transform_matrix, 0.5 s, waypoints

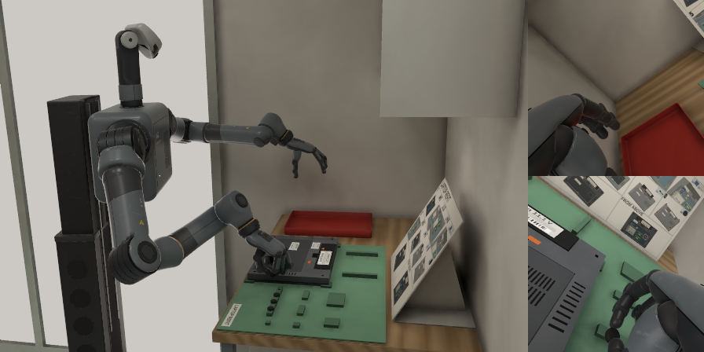R 438 -140 49, 0 1 -100, 94 -33 0, 4, tips 16 31 108, 25 57 109, 6 45 64, -13 42 57. L 573 400 215, 18 6 -98, -98 1 -18, 85, tips 17 4 124, 28 -97 125, 6 -98 125, -17 -97 121. Base. Camera 453 -1560 666, -2 97 -23, 100 2 -3
right matrix: 0.329 0.944 -0.001 0.438 0.944 -0.329 0.011 -0.140 0.010 -0.004 -1.000 0.049; gripper: 0.004; thumb: 0.016 0.031 0.108; index: 0.025 0.057 0.109; middle: 0.006 0.045 0.064; ring: -0.013 0.042 0.057
left matrix: 0.002 -0.983 0.184 0.573 -0.998 0.009 0.061 0.400 -0.062 -0.184 -0.981 0.215; gripper: 0.085; thumb: 0.017 0.004 0.124; index: 0.028 -0.097 0.125; middle: 0.006 -0.098 0.125; ring: -0.017 -0.097 0.121
base: 0.000 0.000 0.000

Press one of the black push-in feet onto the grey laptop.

right matrix: 0.285 0.959 -0.004 0.389 0.959 -0.285 0.006 -0.078 0.005 -0.005 -1.000 0.052; gripper: 0.000; thumb: 0.018 0.037 0.106; index: 0.025 0.051 0.106
left matrix: 0.002 -0.983 0.185 0.572 -0.998 0.009 0.061 0.400 -0.061 -0.184 -0.981 0.214; index: 0.028 -0.098 0.125; ring: -0.018 -0.098 0.121
